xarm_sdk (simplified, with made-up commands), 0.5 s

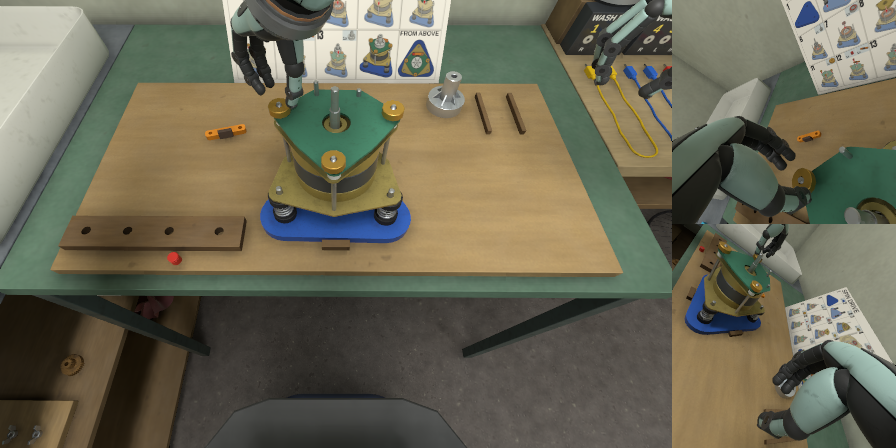R 495 -303 1024, 0 1 -100, 59 81 0, 29, tips 12 18 105, 20 60 105, 6 60 105. L 505 64 1004, 0 -1 -100, -65 -76 0, 29, tips 13 -18 105, 20 -60 105, 5 -60 105. Base. Head 0 46. Camera 202 -2 1239, 49 0 -87, 0 -100 0
right.set_servo_cartesian([495.3, -303.3, 1023.5, 179.7, -0.1, 144.2])
right.set_gripper_position(309)
right.move_thumb(12.2, 18.2, 104.8)
right.move_index(19.9, 59.8, 105.1)
right.move_middle(5.7, 60.2, 105.3)
left.set_servo_cartesian([504.6, 63.9, 1003.7, 179.8, -0.4, -40.5])
left.set_gripper_position(306)
left.move_thumb(13.1, -18.4, 104.6)
left.move_index(20.2, -60.3, 105.1)
left.move_middle(5.5, -59.8, 104.8)
base.move(0.0, 0.0, 0.0)
head.move(0.0, 45.8)

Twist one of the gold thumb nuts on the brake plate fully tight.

right.set_servo_cartesian([495.2, -303.5, 1023.4, 179.7, -0.2, 144.2])
right.set_gripper_position(308)
right.move_thumb(12.3, 18.1, 104.8)
right.move_middle(4.9, 59.9, 105.2)
left.set_servo_cartesian([504.6, 64.5, 985.8, 179.8, -0.2, -41.7])
left.set_gripper_position(304)
left.move_thumb(13.5, -18.9, 104.3)
left.move_index(20.3, -60.3, 105.1)
left.move_middle(5.5, -60.0, 104.8)
